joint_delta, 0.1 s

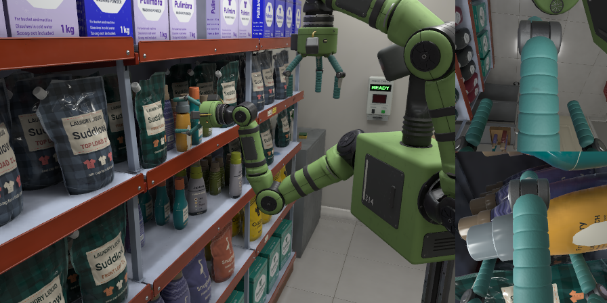R joints 44 24 19 119 -6 -84 71, 542 -511 461, 80 -59 -9, -31 -27 -91, 100. L joints 167 -5 -116 58 -10 111 148, 281 -53 579, 0 0 -100, -100 3 0, 102. Torso joints 945. Camera 655 797 710, -20 -94 -27, -98 20 0

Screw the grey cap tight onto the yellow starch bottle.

R420480520520495559511500
